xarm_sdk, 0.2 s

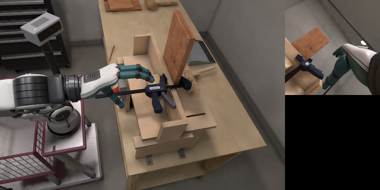R 575 -355 1448, 77 -17 -61, 64 22 74, 96, tips 15 -12 123, 21 106 124, 4 106 125, -13 107 122. Camera 494 -656 1866, 20 55 -81, 97 -22 9
arm.set_servo_cartesian([575.5, -355.2, 1447.7, 129.6, 16.2, 90.3])
arm.set_gripper_position(850)
arm.move_thumb(15.0, -12.1, 123.0)
arm.move_index(21.1, 105.7, 124.2)
arm.move_middle(4.0, 106.4, 125.3)
arm.move_ring(-12.5, 106.7, 121.6)

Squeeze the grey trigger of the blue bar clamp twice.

arm.set_servo_cartesian([586.8, -364.2, 1425.1, 120.8, 17.0, 90.3])
arm.move_thumb(14.9, -12.0, 123.1)
arm.move_index(21.1, 105.6, 124.3)
arm.move_ring(-12.6, 106.7, 121.6)
